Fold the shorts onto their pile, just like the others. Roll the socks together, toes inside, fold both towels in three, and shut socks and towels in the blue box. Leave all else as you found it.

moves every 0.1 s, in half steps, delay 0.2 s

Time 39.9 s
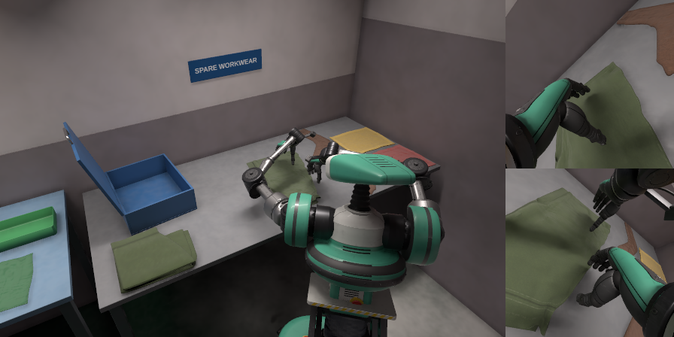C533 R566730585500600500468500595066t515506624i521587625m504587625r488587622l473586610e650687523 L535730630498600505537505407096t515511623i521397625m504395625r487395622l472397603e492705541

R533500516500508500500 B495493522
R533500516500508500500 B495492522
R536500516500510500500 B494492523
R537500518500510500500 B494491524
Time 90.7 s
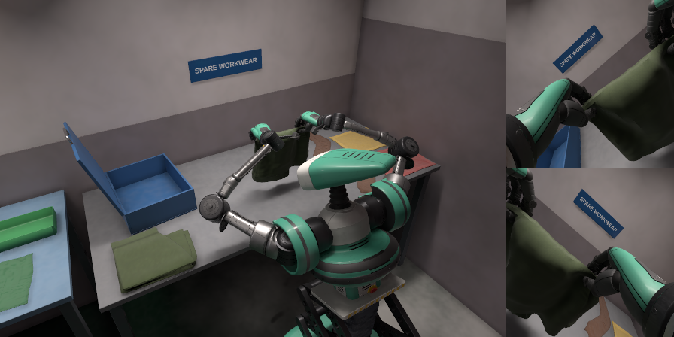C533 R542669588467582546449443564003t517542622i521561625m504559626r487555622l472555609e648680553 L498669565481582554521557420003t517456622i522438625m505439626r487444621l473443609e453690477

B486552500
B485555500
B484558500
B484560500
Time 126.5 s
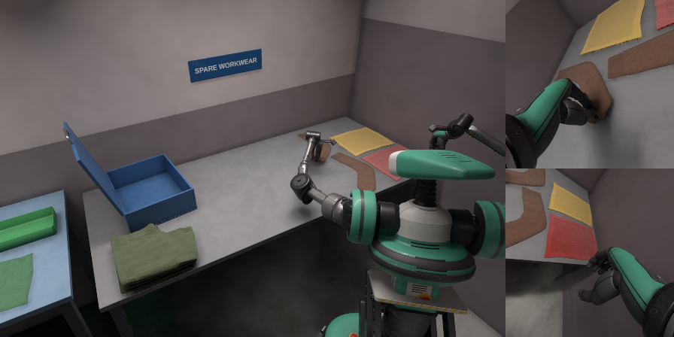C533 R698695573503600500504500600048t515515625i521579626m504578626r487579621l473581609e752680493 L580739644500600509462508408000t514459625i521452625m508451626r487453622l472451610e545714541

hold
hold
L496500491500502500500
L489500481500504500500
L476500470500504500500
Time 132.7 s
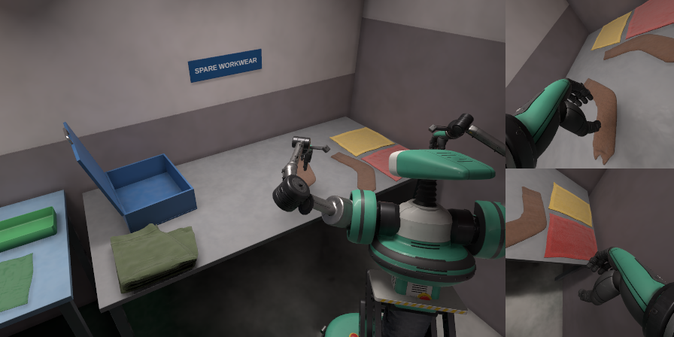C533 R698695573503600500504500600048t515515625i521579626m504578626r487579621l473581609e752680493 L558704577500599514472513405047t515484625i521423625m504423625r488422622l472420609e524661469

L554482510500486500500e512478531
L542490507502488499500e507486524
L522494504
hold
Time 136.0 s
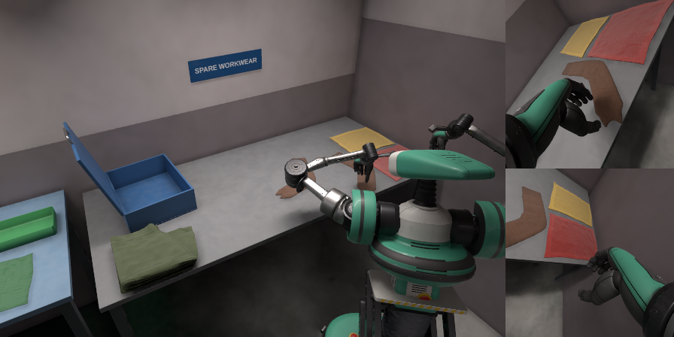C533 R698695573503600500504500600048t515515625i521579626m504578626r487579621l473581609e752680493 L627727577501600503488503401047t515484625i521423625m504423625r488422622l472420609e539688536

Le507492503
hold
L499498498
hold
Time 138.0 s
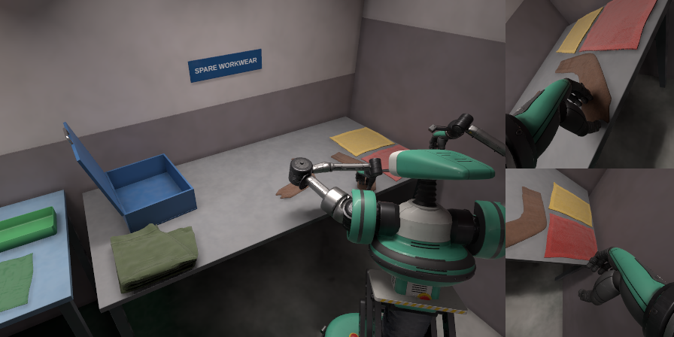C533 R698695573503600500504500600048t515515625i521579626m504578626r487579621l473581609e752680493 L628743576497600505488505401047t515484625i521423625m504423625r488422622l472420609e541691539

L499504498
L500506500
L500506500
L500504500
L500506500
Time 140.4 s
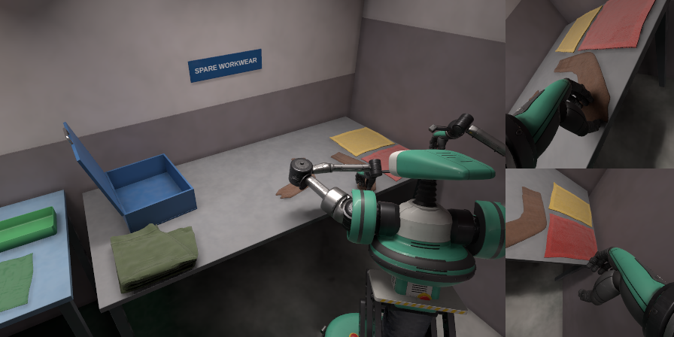C533 R698695573503600500504500600048t515515625i521579626m504578626r487579621l473581609e752680493 L628744576497600505488504401037t515482625i521430625m504431625r488431622l472428609e541692539

Lt501494500i500505500m500505500r500506500l500505500
Lt501493500i500505500m500505500r500506500l500506500
Lt501493500i500505500m500505500r500506500l500506500
Lt501492500i500505500m500505500r500506500l500506500
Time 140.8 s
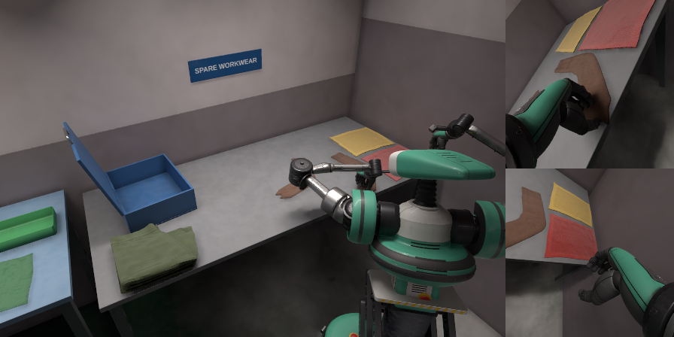C533 R698695573503600500504500600048t515515625i521579626m504578626r487579621l473581609e752680493 L628744576497600505488504401027t514478625i521436625m504437625r488439622l472434609e541692539

Lt500492499i500505500m500505500r500506500l501506500
Lt500491499i500505500m500505500r500506500l501506500
Lt500492499i500505500m500505500r500506500l500506500
Lt500494500i500506500m500505500r500506499l500506500
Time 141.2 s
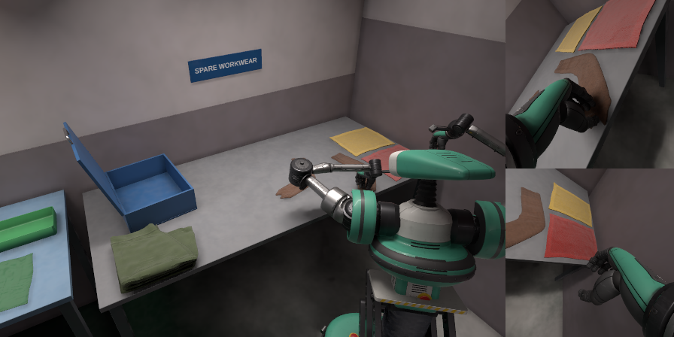C533 R698695573503600500504500600048t515515625i521579626m504578626r487579621l473581609e752680493 L628744576497600505488505401012t515470624i521442626m504444626r488447622l473443609e541692539

L499504498t500495500i500506500m500505500r500505499l500506500
Lt500495500i500506499m500506499l500505500
L499506498t500494500i500507499m500506500
Lt500494500
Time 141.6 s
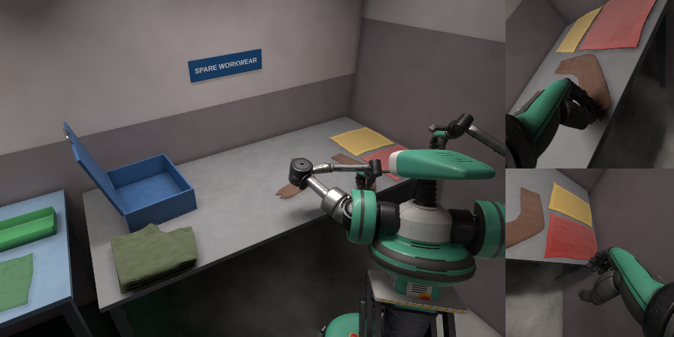C533 R698695573503600500504500600048t515515625i521579626m504578626r487579621l473581609e752680493 L628744576497600505488505401001t515465625i521448626m504449626r488453621l472450610e541692539

Lt500493500
Lt501490497i499504498m500503498
Lt502477491i498511495m500507496
Lt504466484i498518492m501511494
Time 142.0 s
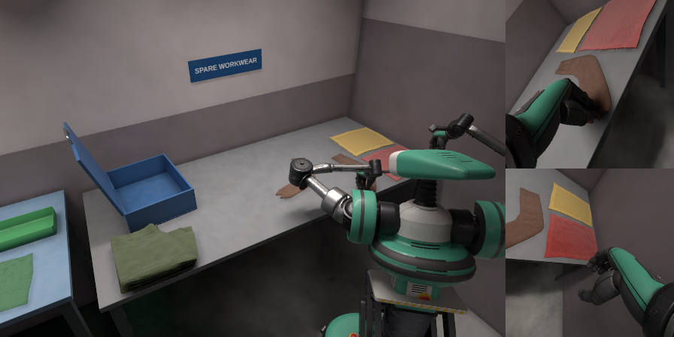C533 R698695573503600500504500600048t515515625i521579626m504578626r487579621l473581609e752680493 L628744576497600505488505401000t515463626i522450625m504451627r488453621l472451610e541692539

L498504501t505464482i498519491
hold
hold
L499506498
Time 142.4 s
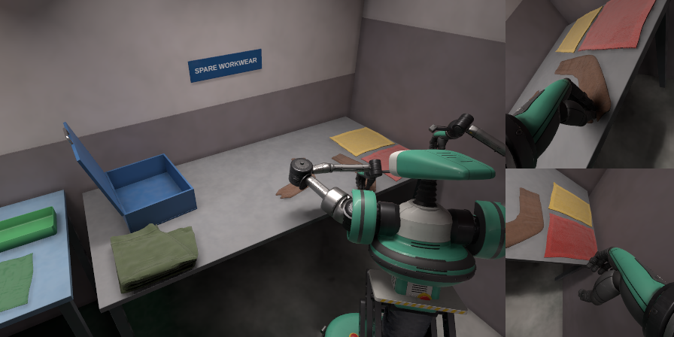C533 R698695573503600500504500600048t515515625i521579626m504578626r487579621l473581609e752680493 L628744576497600505488505401000t514462625i521450625m503452626r488453621l472451610e541692539

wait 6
L499504498
hold
hold
L500506500
hold
hold
hold
hold
L499504498
hold
hold
L500496500
L500490503
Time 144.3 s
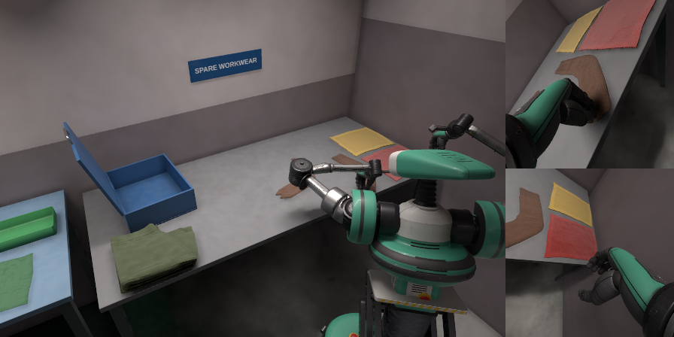C533 R698695573503600500504500600048t515515625i521579626m504578626r487579621l473581609e752680493 L628744576497600505488505401000t514462625i521450625m503452626r488453621l472451610e541692539

L501482504
L501474504503500500500
L501470504
L500468507504498499500
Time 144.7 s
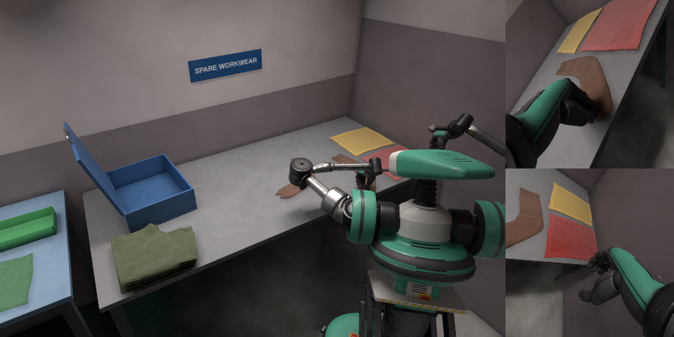C533 R698695573503600500504500600048t515515625i521579626m504578626r487579621l473581609e752680493 L629740577497600506488506401000t514462625i521450625m503452626r488453621l472451610e541691539

L500468510
L499468513504498499500
L499468516
L500468517504498499500
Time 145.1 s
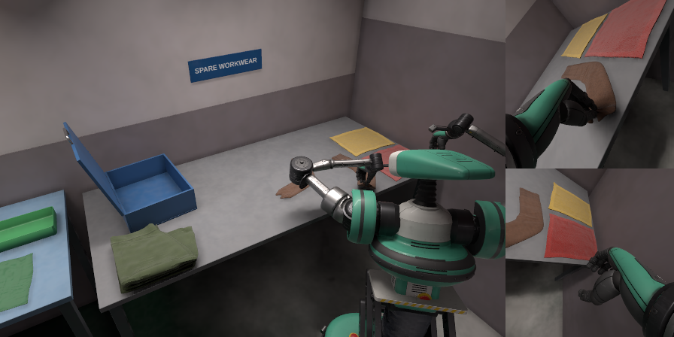C533 R698695573503600500504500600048t515515625i521579626m504578626r487579621l473581609e752680493 L628734579497600509489508401000t514462625i521450625m503452626r488453621l472451610e541689539

L498470518504498499500
L500470520504498499500
L498472521504498499500e504488499
L497472524504498499500e500484497
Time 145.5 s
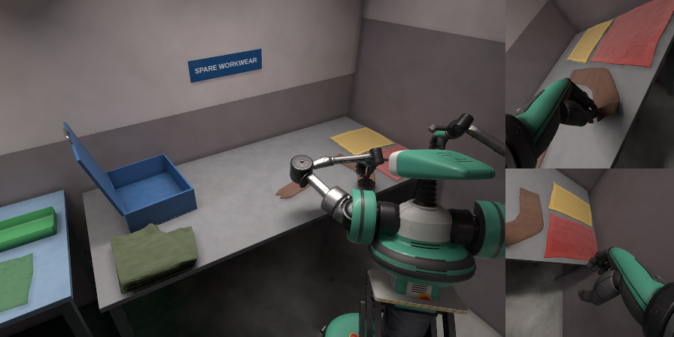C533 R698695573503600500504500600048t515515625i521579626m504578626r487579621l473581609e752680493 L628728584498599511490511401000t514462625i521450625m503452626r488453621l472451610e542688539

L497476524504500499500
L496478522503500500500
L498482518503498500500
L499486516503498500500
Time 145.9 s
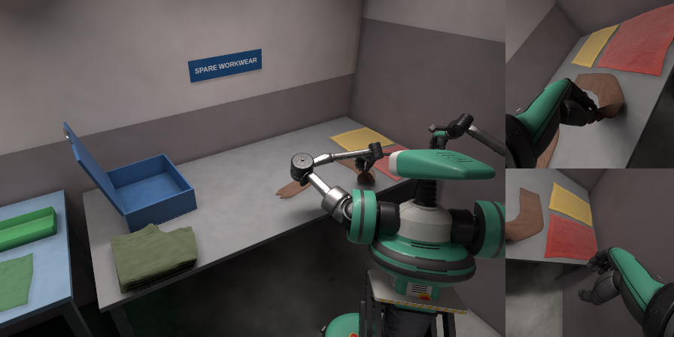C533 R698695573503600500504500600048t515515625i521579626m504578626r487579621l473581609e752680493 L628723588498599513491513401000t514462625i521450625m503452626r488453621l472451610e542686538

hold
hold
hold
hold
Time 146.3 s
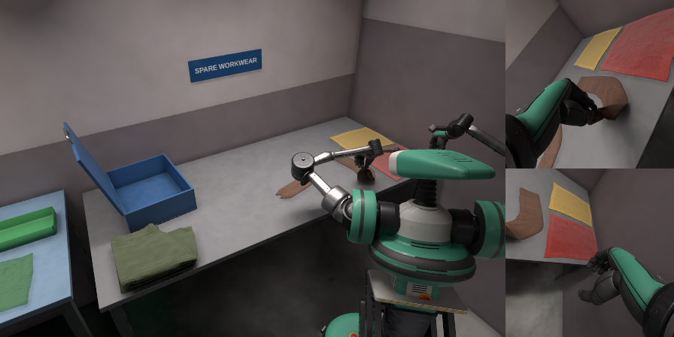C533 R698695573503600500504500600048t515515625i521579626m504578626r487579621l473581609e752680493 L628722590497599514491514401000t514462625i521450625m503452626r488453621l472451610e543685539

L500492507502500499500
L500482514504500499500
L501472522504502499500
L501466526507502500500
L503460532509502499500
L503456535509500499500
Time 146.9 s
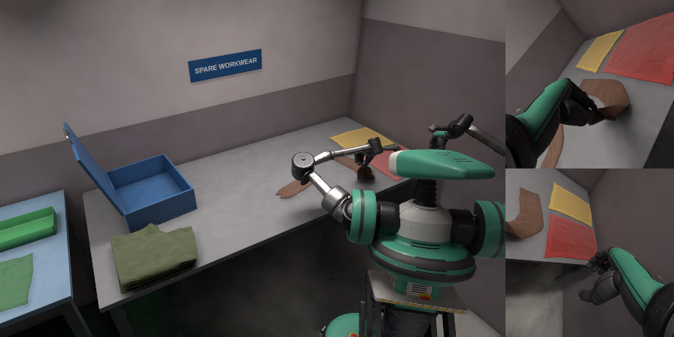C533 R698695573503600500504500600048t515515625i521579626m504578626r487579621l473581609e752680493 L628718593498599517491516402000t514462625i521450625m503452626r488453621l472451610e544684539

L501454536509500499500
L498454536509502499500
L496454535509502499500e505482497
L496454535509502499500e506484498
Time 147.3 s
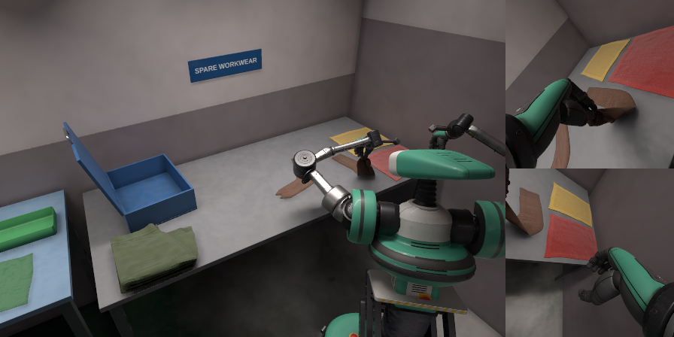C533 R698695573503600500504500600048t515515625i521579626m504578626r487579621l473581609e752680493 L628708602499597523490523403000t514462625i521450625m503452626r488453621l472451610e546683540

L494452533509500499500
L493456532509502499500
L490452531509502499500
L488454531509502499500
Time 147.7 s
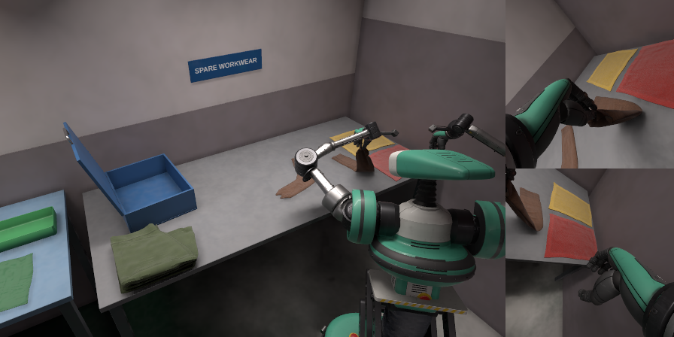C533 R698695573503600500504500600048t515515625i521579626m504578626r487579621l473581609e752680493 L627699609500596529489529405000t514462625i521450625m503452626r488453621l472451610e547680539

L488454531510502497500
L487454529512502499500
L484452529512504499500
L481450528510506497500e494490492
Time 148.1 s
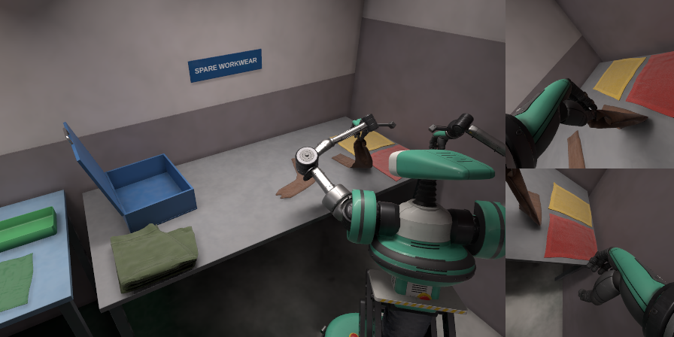C533 R698695573503600500504500600048t515515625i521579626m504578626r487579621l473581609e752680493 L625690616501594535488535407000t514462625i521450625m503452626r488453621l472451610e547679539

L480450527510508497500
L480448527510508497500
L480448527510508497500
L478446528510508497500
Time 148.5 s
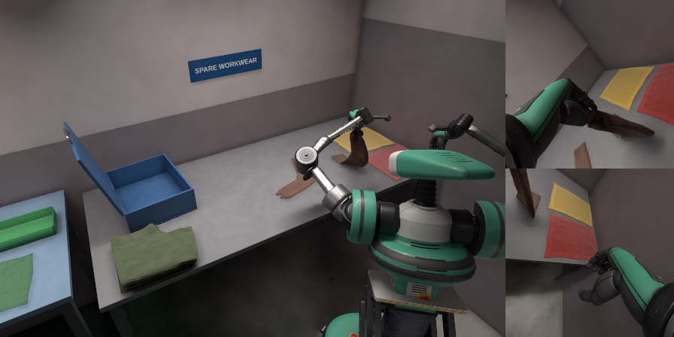C533 R698695573503600500504500600048t515515625i521579626m504578626r487579621l473581609e752680493 L621679621505591541484541410000t514462625i521450625m503452626r488453621l472451610e546677538

L477448526510508497500
L477450526512508499500
L477452526513506498500
L477454526512506496500e495494493
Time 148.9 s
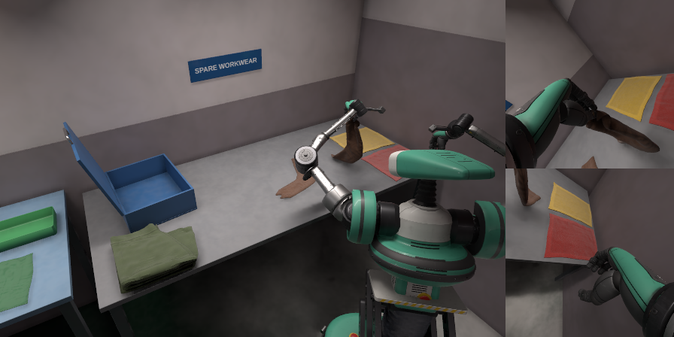C533 R698695573503600500504500600048t515515625i521579626m504578626r487579621l473581609e752680493 L617670627508588546480547414000t514462625i521450625m503452626r488453621l472451610e546677538

L475458527510508497500
L474462526510508497500
L473470527510508497500
L470474527509510496500
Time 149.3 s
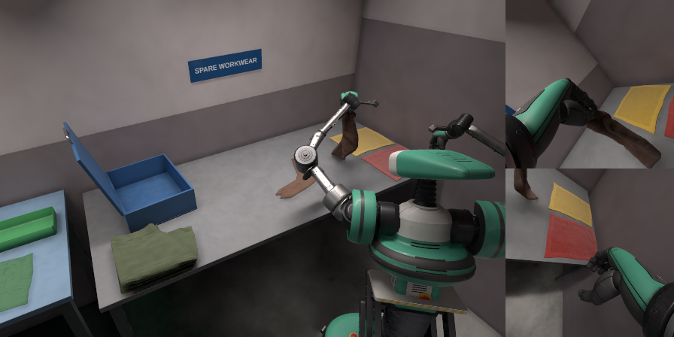C533 R698695573503600500504500600048t515515625i521579626m504578626r487579621l473581609e752680493 L613661632512584553476554419000t514462625i521450625m503452626r488453621l472451610e546676537

L467476526508512497500
L463476524508512497500
L458478520506514498500
L452480519506514498500
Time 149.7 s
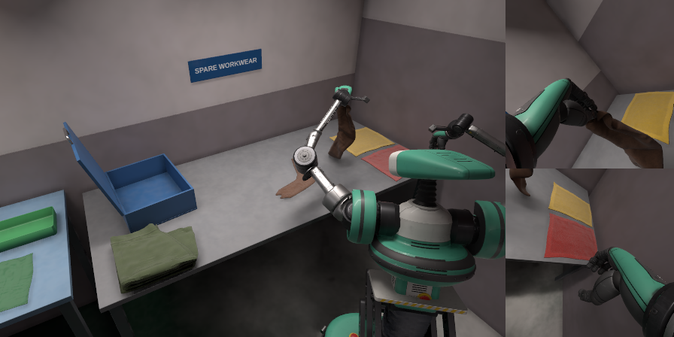C533 R698695573503600500504500600048t515515625i521579626m504578626r487579621l473581609e752680493 L607655638518581556472559424000t514462625i521450625m503452626r488453621l472451610e545677537

L447482518505514497500
L443482516505514497500
L439484514505514497500
L438486513506514498500
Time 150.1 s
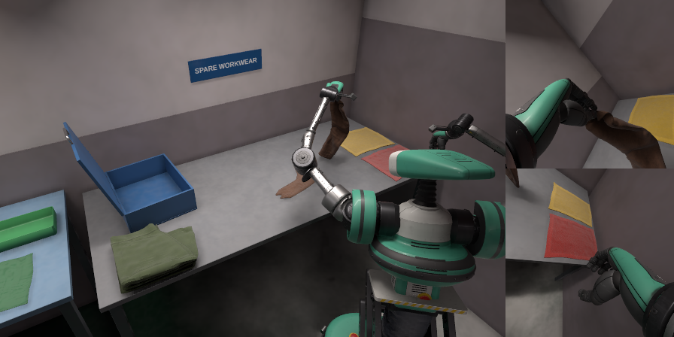C533 R698695573503600500504500600048t515515625i521579626m504578626r487579621l473581609e752680493 L596651642526578557465563430000t514462625i521451625m503452626r488453621l472451610e545679537

L439490511506512498500e498498501
L444494511506510498500
L454494508503508498500
L465498506502506499500
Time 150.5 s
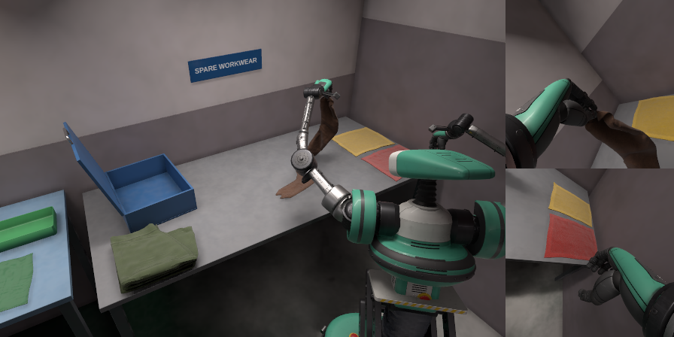C533 R698695573503600500504500600048t515515625i521579626m504578626r487579621l473581609e752680493 L585649645532575558461566436000t514462625i521451625m503452626r488453621l472451610e544679537

L482496503502504499500
hold
hold
hold
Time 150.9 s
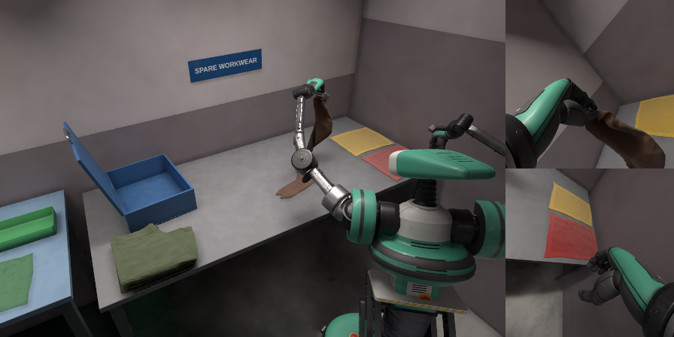C533 R698695573503600500504500600048t515515625i521579626m504578626r487579621l473581609e752680493 L579648646535574558459567438000t514462625i521451625m503452626r488453621l472451610e545679538

hold
hold
hold
hold
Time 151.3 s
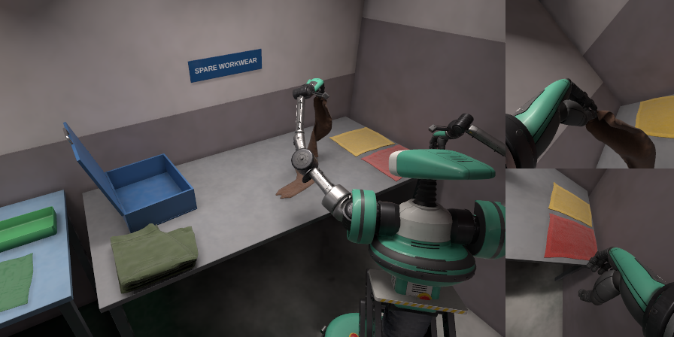C533 R698695573503600500504500600048t515515625i521579626m504578626r487579621l473581609e752680493 L579648646535574558459567438000t514462625i521451625m503452626r488453621l472451610e545679538

hold
hold
hold
hold
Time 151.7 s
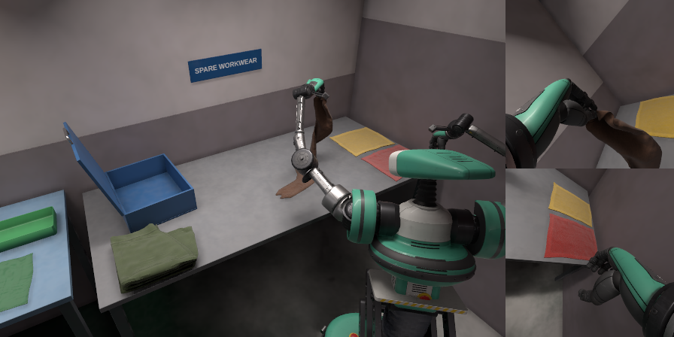C533 R698695573503600500504500600048t515515625i521579626m504578626r487579621l473581609e752680493 L579648646535574558459567438000t514462625i521451625m503452626r488453621l472451610e545679538

hold
hold
hold
R488500501501494502500
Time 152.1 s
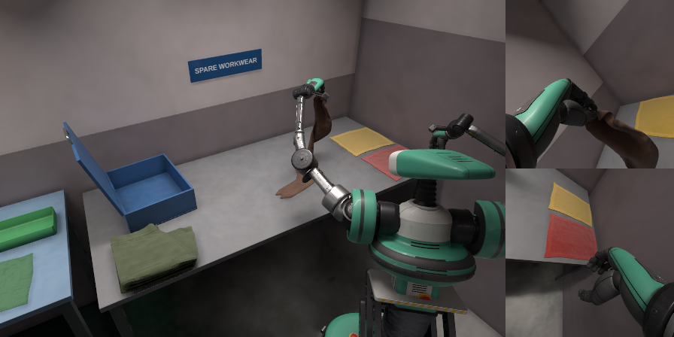C533 R698695573503600500504500600048t515515625i521579626m504578626r487579621l473581609e752680493 L579648646535574558459567438000t514462625i521451625m503452626r488453621l472451610e545679538

R475500503504488502500
R459502505504480502500
R449502504507474503500
R440502506508470504500
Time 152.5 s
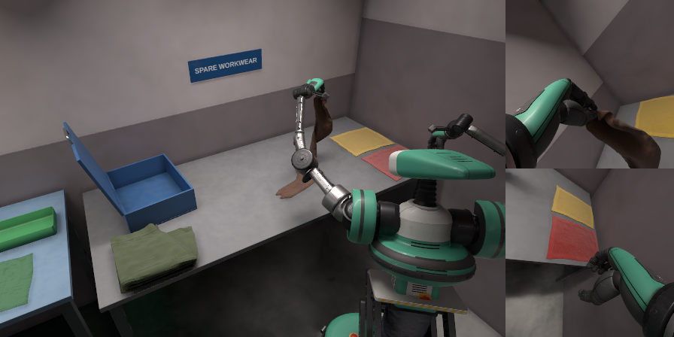C533 R694696573502600502497498600048t515515625i521579626m504578626r487579621l473581609e751681494 L579648646535574558459567438000t514462625i521451625m503452626r488453621l472451610e545679538

R437502508509468506500
R433502509509466506500
R433504509508466504500
R434502508508466504500
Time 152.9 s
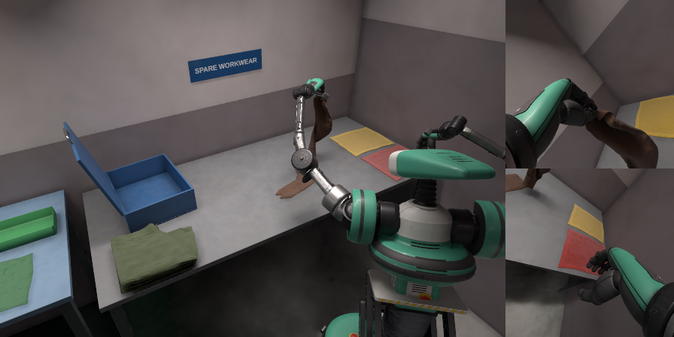C533 R683696575499600507478493597048t515515625i521579626m504578626r487579621l473581609e749682498 L579648646535574558459567438000t514462625i521451625m503452626r488453621l472451610e545679538

R434502508509466506500
R433502509509466506500
R434504508509468506500
R439502507509470506500e480506524
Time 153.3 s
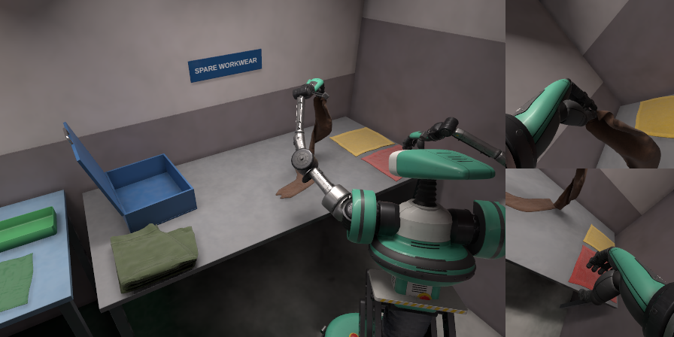C533 R667697577493599512453486587048t515515625i521579626m504578626r487579621l473581609e745685504 L579648646535574558459567438000t514462625i521451625m503452626r488453621l472451610e545679538

R446502507508472504500
R456500507505478504500
R466500504505482504500
R481500501
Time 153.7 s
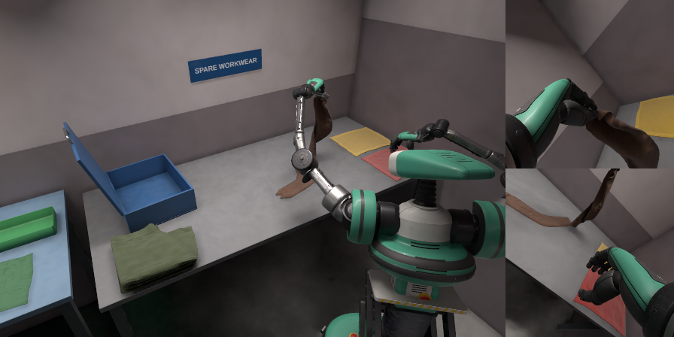C533 R656697579488598515438481576048t515515625i521579626m504578626r487579621l473581609e741686508 L579648646535574558459567438000t514462625i521451625m503452626r488453621l472451610e545680538

hold
hold
hold
hold
